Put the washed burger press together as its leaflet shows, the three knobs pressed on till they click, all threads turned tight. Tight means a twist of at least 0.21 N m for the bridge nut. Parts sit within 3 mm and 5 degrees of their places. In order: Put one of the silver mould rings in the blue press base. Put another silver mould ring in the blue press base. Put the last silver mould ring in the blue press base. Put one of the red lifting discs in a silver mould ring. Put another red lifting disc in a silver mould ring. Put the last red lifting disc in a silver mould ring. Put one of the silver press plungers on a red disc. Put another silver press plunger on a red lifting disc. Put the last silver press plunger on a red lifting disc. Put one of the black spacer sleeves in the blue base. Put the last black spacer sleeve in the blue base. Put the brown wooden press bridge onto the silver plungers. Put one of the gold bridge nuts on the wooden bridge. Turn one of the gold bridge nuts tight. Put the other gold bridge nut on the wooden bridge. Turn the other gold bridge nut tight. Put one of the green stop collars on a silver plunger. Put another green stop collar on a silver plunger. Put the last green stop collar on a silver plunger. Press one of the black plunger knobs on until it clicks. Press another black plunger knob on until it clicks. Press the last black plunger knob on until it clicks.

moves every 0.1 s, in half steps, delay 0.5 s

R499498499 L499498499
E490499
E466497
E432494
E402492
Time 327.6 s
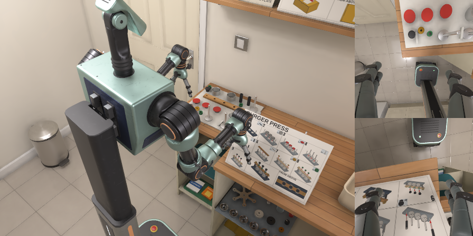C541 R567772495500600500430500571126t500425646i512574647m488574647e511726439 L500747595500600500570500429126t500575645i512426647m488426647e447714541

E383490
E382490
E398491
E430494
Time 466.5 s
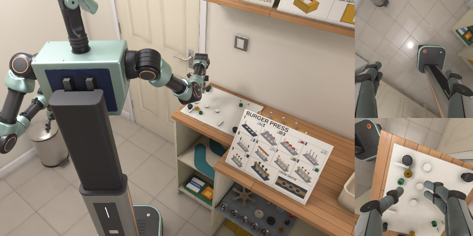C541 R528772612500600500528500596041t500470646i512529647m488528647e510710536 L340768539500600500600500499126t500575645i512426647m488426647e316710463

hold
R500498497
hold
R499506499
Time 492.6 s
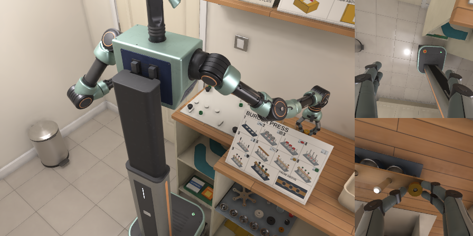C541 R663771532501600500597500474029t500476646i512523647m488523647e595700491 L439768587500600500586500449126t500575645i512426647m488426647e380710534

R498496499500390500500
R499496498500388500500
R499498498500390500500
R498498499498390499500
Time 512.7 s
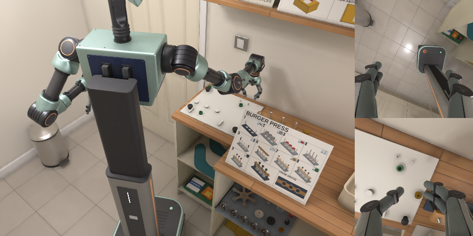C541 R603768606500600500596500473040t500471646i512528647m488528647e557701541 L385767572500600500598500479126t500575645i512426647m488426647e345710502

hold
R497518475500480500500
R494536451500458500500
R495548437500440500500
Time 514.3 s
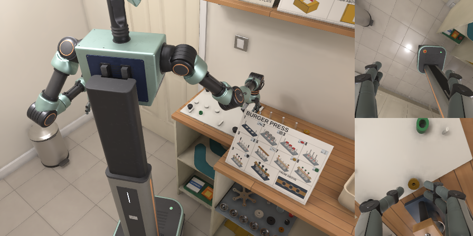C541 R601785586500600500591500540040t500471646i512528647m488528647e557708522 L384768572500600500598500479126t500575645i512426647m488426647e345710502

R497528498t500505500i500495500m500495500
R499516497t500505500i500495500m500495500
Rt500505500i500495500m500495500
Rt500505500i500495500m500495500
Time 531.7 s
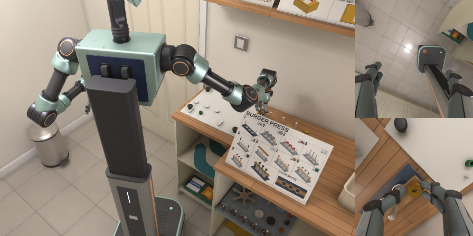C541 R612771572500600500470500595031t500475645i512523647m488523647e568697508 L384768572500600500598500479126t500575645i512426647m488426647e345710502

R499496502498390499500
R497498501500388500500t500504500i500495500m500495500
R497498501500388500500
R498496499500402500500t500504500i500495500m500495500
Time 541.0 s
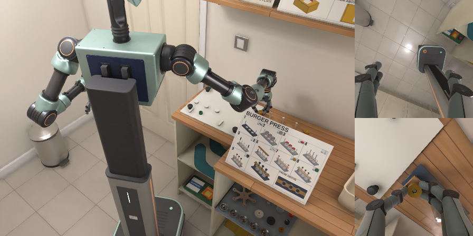C541 R611772573500600500600500504021t500480645i512518646m488519646e568698508 L384768572500600500598500479126t500575645i512426647m488426647e345710502

R499496497500612500500
R499496497501614498500
R499496497501592498500
R499496497500546500500
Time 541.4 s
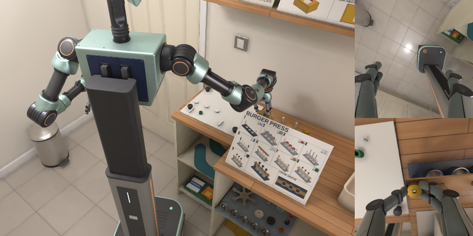C541 R612772573500600500569500428021t500480645i512518646m488518646e568698508 L384768572500600500598500479126t500575645i512426647m488426647e345710502

hold
hold
R497496498500498500500t500511497i500493498m500492498
R497496498500488500500t500504499i500497499m500497499
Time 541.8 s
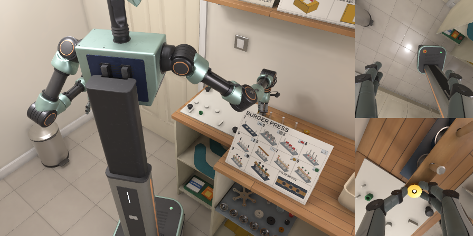C541 R612772573500600500491500400021t500480645i512518646m488518646e568698508 L384768572500600500598500479126t500575645i512426647m488426647e345710502

R497496498500448500500t500499500i500501500m500501500
R497496498500406500500t500498500i500502500m500502500
R497498498500388500500t500497500i500503500m500503500
R497498498500384500500m500503500
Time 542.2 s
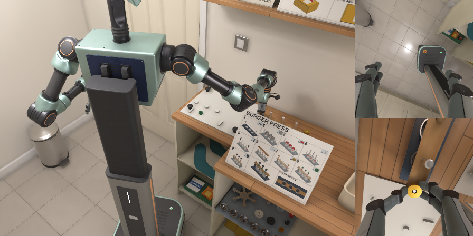C541 R612772573500600500471500404021t500480645i512518646m488518646e568698509 L384768572500600500598500479126t500575645i512426647m488426647e345710502

R497498498500384500500
R497496498502384501500i500502500
R498498496500384500500m500501500
R498498496500384500500
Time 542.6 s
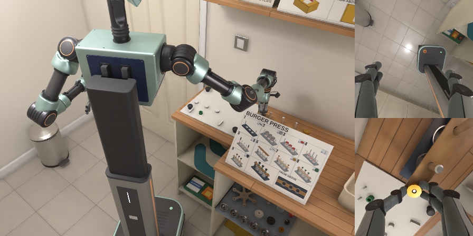C541 R612772573500600500509500400024t500478646i512519647m488520646e568698509 L384768572500600500598500479126t500575645i512426647m488426647e345710502

R497498498500384500500i500501500
R499498497500384500500
R499498497500386500500
R499496497500386500500
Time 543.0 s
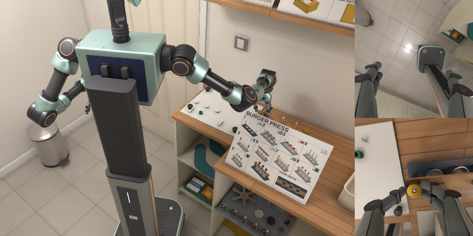C541 R612772573500600500582500443029t500476646i512521647m488522646e568698508 L384768572500600500598500479126t500575645i512426647m488426647e345710502

R499496497500386500500
R498498499500392500500
R498498499500390500500
R498498499500390500500
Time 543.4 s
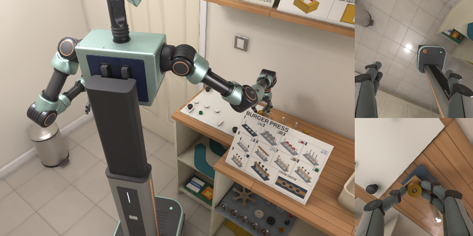C541 R612772573500600500596500527030t500476646i512523647m488523646e568698508 L384768572500600500598500479126t500575645i512426647m488426647e345710502

R499498497500390500500
R499498497500390500500
R498496499500390500500
R500496500500390500500
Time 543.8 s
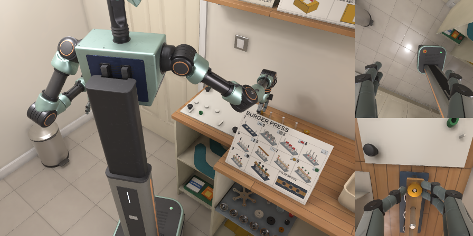C541 R612772572500600500552500585030t500476646i512523647m488523646e568698508 L384768572500600500598500479126t500575645i512426647m488426647e345710502

R500498500501392498500
R497498501501392498500
R497496501498390499500
R498498499498390499500
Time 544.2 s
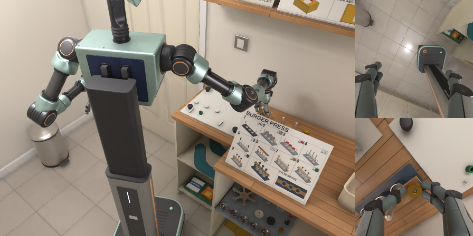C541 R612772572500600500462500592030t500476646i512523647m488523647e568698508 L384768572500600500598500479126t500575645i512426647m488426647e345710502

R498498499500388500500t500506500i500495500m500495500
R498498499500388500500
R497496501500408500500t500506500i500495500
R497498501500450500500t500499499i500495500m500501500
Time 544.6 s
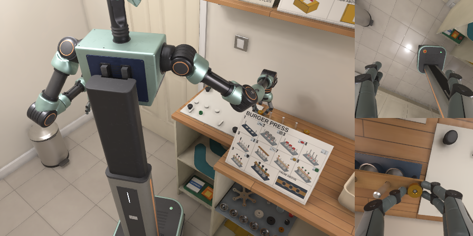C541 R612772573500600501406500534030t500476646i512523647m488523646e568698508 L384768572500600500598500479126t500575645i512426647m488426647e345710502

R498498499t500504498i500498499m500498499
Rt500509497i500495498m500494498
Rt500514496i500492497m500490497
Rt500511497i500493498m500493498
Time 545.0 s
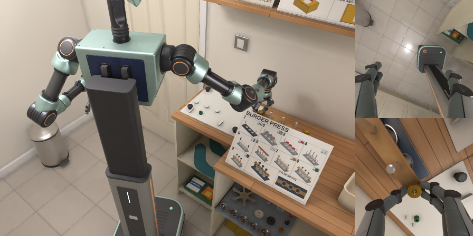C541 R612772573500600500412500453024t500479646i512520647m488520647e568698509 L384768572500600500598500479126t500575645i512426647m488426647e345710502

Rm500493498
R498496496500520500500t500515494i500489496m500489496
R498496496500560500500t500523490i500483494m500483494
R498496496500590500500t500525489i500482493m500481493
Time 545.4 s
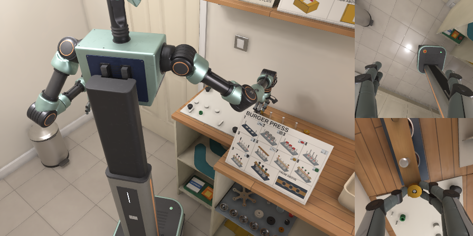C541 R612772573500600500424500435022t500480645i512519647m488519646e568698509 L384768572500600500598500479126t500575645i512426647m488426647e345710502

R498496496501602498500t500525488i500481493
R498496496501602498500i500481492m500480492
R498496496500600500500t500527486i500479491m500478491
R497496498500604500500t500528486i500478491
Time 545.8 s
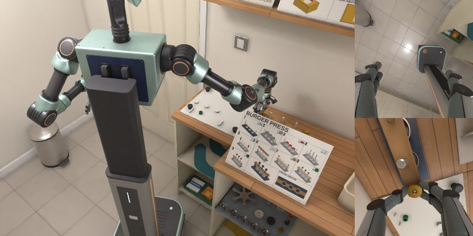C541 R612772573500600500417500444021t500481646i512518646m488519646e568698509 L384768572500600500598500479126t500575645i512426647m488426647e345710502

R497496498500602500500t500529484i500477490m500477490
R497496498500602500500
R497496498500602500500
R497496498501602498500
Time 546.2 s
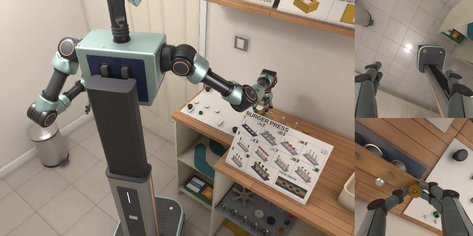C541 R612772573500600500401500516019t500482645i512518646m488519646e568698508 L384768572500600500598500479126t500575645i512426647m488426647e345710502

R497496498501600498500
R498496499500602500500
R498496499500602500500
R498496499500594500500
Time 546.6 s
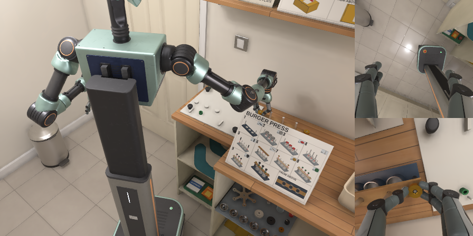C541 R612772572500600500442500581019t500482645i512518646m488519646e568698508 L384768572500600500598500479126t500575645i512426647m488426647e345710502

R498496499500576500500
R499496497501560498500
R499496497501556498500
R499496497500556500500
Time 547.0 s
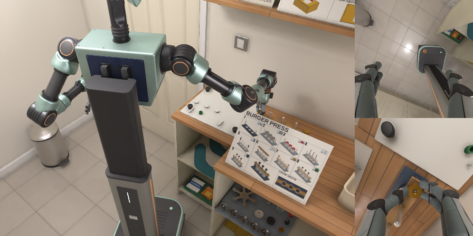C541 R612772572500600500515500599019t500482645i512518646m488519646e568698508 L384768572500600500598500479126t500575645i512426647m488426647e345710502

R499496497500556500500
R499496497500558500500
R499496497500556500500
R499496497500556500500
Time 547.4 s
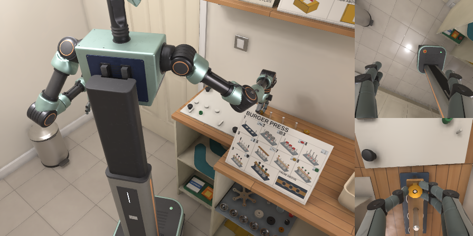C541 R611772572500600500560500580019t500482645i512518646m488519646e568698507 L384768572500600500598500479126t500575645i512426647m488426647e345710502

R499496497500556500500
R499496497500556500500
R500496496500556500500
R500496496500556500500
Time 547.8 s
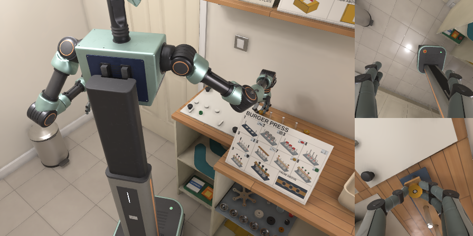C541 R611772573500600500588500547019t500482645i512518646m488519646e568698507 L384768572500600500598500479126t500575645i512426647m488426647e345710502

R500496496500556500500
R500496496500556500500
R500496496500556500500
R500496496500550500500
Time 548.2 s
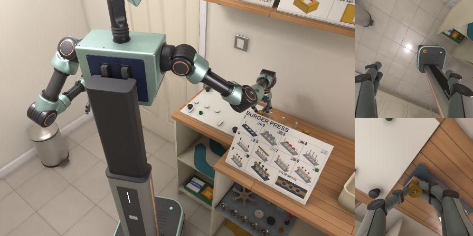C541 R611772573500600500600500501019t500482645i512518646m488519646e568698508 L384768572500600500598500479126t500575645i512426647m488426647e345710502

R500496496500536500500
R498498496500496500500
hold
R498496496t500528486m500476490
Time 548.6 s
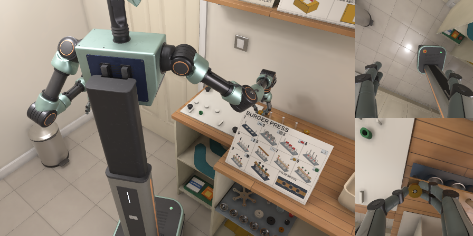C541 R611772573500600501592500460019t500482645i512518646m488519646e568698508 L384768572500600500598500479126t500575645i512426647m488426647e345710502

hold
hold
R498496496500510500500
R499498497500518500500
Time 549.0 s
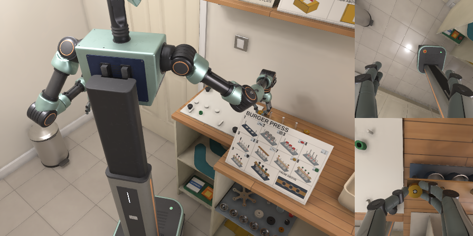C541 R611772573500600501586500449019t500482645i512518646m488519646e568698508 L384768572500600500598500479126t500575645i512426647m488426647e345710502

R499498497500512500500
R498496496
hold
hold
Rt500522490i500482493m500482493
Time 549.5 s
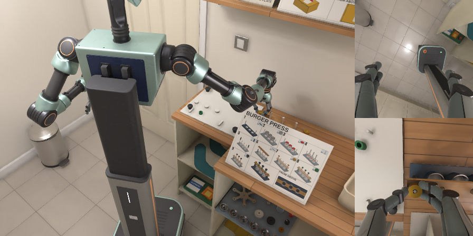C541 R611772573500600501585500447019t500482645i512518646m488519646e568698508 L384768572500600500598500479126t500575645i512426647m488426647e345710502

Rt500508497i500494498m500494498
R498494496t500499500i500501500m500501500
Rt500498500i500502500m500502500
R497496498t500497500i500503500m500503500
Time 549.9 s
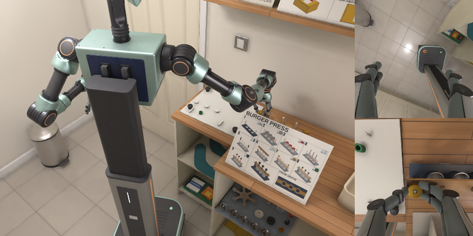C541 R611772573500600501582500443019t500482645i512517646m488519646e568698508 L384768572500600500598500479126t500575645i512426647m488426647e345710502

Rt500497500i500504500m500504500
Rm500502500
Rm500501500
R497498501t500499500m500501500
Rt500499500i500501500
R497498501t500499500
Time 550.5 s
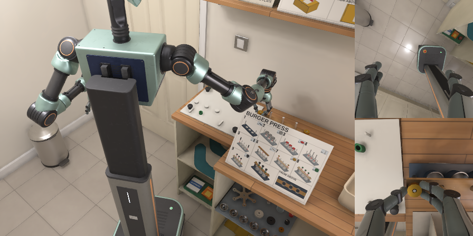C541 R611772573500600500582500443025t500478646i512520646m488521646e568698508 L384768572500600500598500479126t500575645i512426647m488426647e345710502

Rt500499500
hold
hold
R498478499500492500500t500498500i500502500m500502500
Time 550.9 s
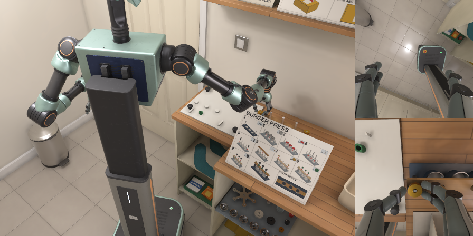C541 R611772573500600501582500443030t500476646i512523647m488523646e568698508 L384768572500600500598500479126t500575645i512426647m488426647e345710502

R497462498500482500500
R496466495500460500500
R495482492500438500500
R494490491500428500500
R494492491500426500500
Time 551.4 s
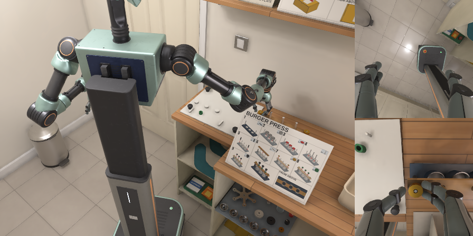C541 R611772573500600501582500443032t500475646i512524647m488524646e568698508 L384768572500600500598500479126t500575645i512426647m488426647e345710502

R494494491500426500500
R493496493500426500500
R494494491500426500500
R494494491500426500500
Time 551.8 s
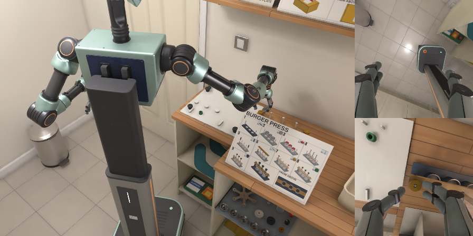C541 R611766573500600500595500469035t500473646i512526647m488526646e570695506 L384768572500600500598500479126t500575645i512426647m488426647e345710502

R494496491500426500500
R494496491500426500500
R493494488500426500500
R491496487500432500500
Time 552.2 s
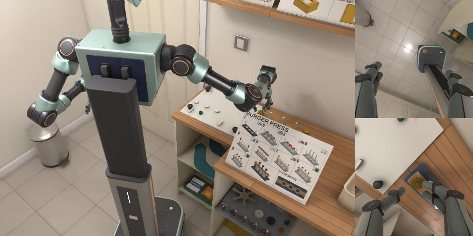C541 R610765571500600500597500525035t500473646i512526647m488526646e571693503 L384768572500600500598500479126t500575645i512426647m488426647e345710502

R494496491500456500500
hold
hold
hold
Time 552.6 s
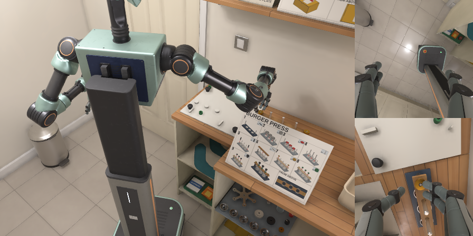C541 R609765570500600500573500568035t500473646i512526647m488526646e572691501 L384768572500600500598500479126t500575645i512426647m488426647e345710502

B501500503
B504502514
B508504528
B512507542
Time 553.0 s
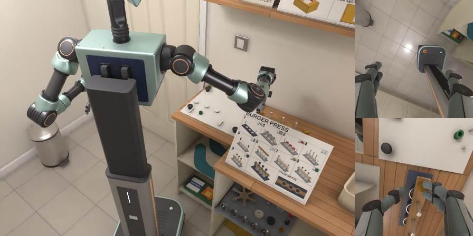C541 R608764568500600500540500592035t500473646i512526647m488526646e573689499 L384768572500600500598500479126t500575645i512426647m488426647e345710502

B515508553
B517510562
B519511568
B520512573
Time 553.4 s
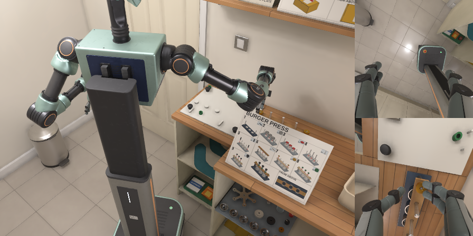C541 R607764571499600500539500592035t500473646i512526647m488526646e573689502 L383767571500600500598500480126t500575645i512426647m488426647e345710501

B519511572
B518510567
B517510562
B514508550
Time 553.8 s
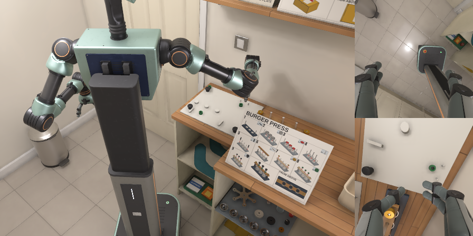C541 R595764598500600500527500596035t500473646i512526647m488526646e569689528 L373768569500600500600500493126t500575645i512426647m488426647e344710493

B511506540
B507503526
hold
hold
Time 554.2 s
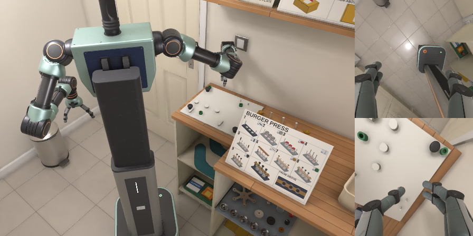C541 R567764638500600500505500600035t500473646i512526647m488526646e558689565 L357768562500600500599500515126t500575645i512426647m488426647e346710482

hold
hold
hold
hold
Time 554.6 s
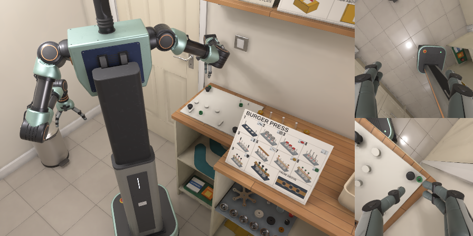C541 R543764662500600500490500600035t500473646i512526647m488526646e548689584 L347768555500600500596500530126t500575645i512426647m488426647e348710475

hold
hold
hold
R505518502500488500500
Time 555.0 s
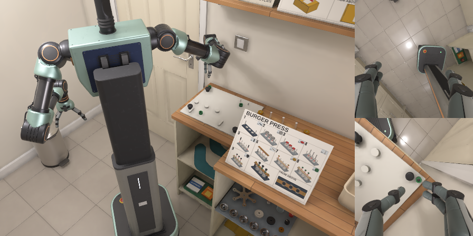C541 R544764662500600500490500600035t500473646i512526647m488526646e547689584 L348767554500600500595500530126t500575645i512426647m488426647e348710475

R511542508500474500500
R513562511500458500500
R516570514502446499500
R514566513502452499500
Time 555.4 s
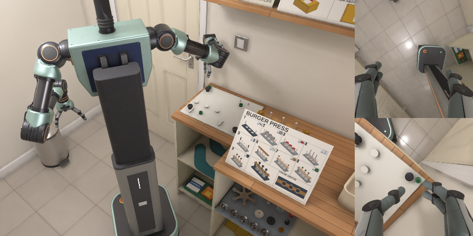C541 R543764662500600500490500600035t500473646i512526647m488526646e547689584 L347768555500600500595500530126t500575645i512426647m488426647e348710475

R512554510501464497500
R506530503501480497500
hold
hold
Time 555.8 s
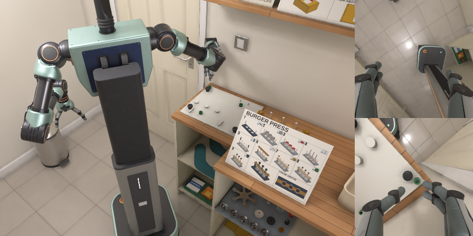C541 R545771664499600500476500597035t500473646i512526647m488526646e541696587 L348768555500600500595500530126t500575645i512426647m488426647e348710475

hold
hold
hold
hold
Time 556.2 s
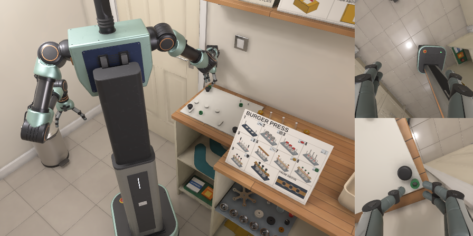C541 R548785666499600500447500585035t500473646i512526647m488526646e533702592 L348768555500600500595500530126t500575645i512426647m488426647e348710475

R501498497
hold
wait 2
R497514499
R496530500t500505500i500496500m500496500
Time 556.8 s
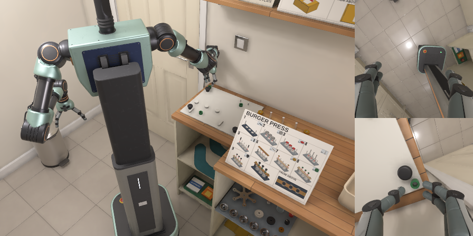C541 R548785666500600500446500584035t500473646i512526647m488526646e533702592 L348768555500600500595500530126t500575645i512426647m488426647e348710475

R496534500t500506500i500495500m500495500
R497530499i500495500
R499516498t500506500i500495500m500495500
Rt500506500i500495500m500495500
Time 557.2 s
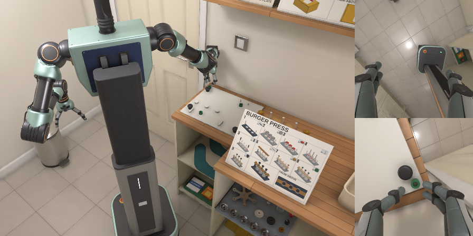C541 R549785666500600500446500584035t500473646i512526647m488526646e533702592 L348768555500600500595500530126t500575645i512426647m488426647e348710475

Rt500506500i500495500m500495500
R498498496t500506500i500495500m500495500
Rt500501500i500495500m500495500
R499498498t500502499i500499500m500499500
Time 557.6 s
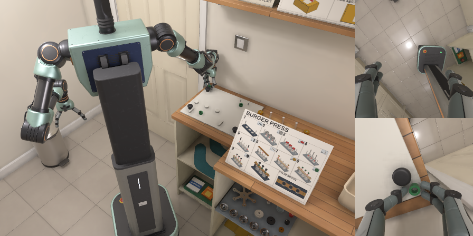C541 R548793667500600500446500584025t500479646i512521647m488521646e528704595 L347768555500600500595500530126t500575645i512426647m488426647e348710475

Rt500506497i500497498m500497498
Rt500510496i500495498m500495498
Rt500510496i500494497m500494497
hold
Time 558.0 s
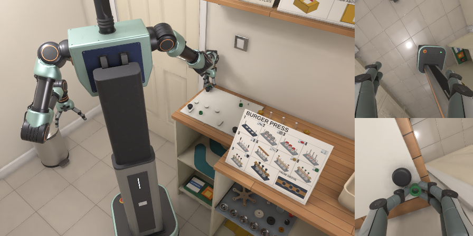C541 R548793667500600500446500584016t500484646i512517647m488517647e528704596 L348768555500600500595500530126t500575645i512426647m488426647e348710475

R499494498m500493498
R499472498500502500500i500494498
R501446497500508500500
R502424495503518501500
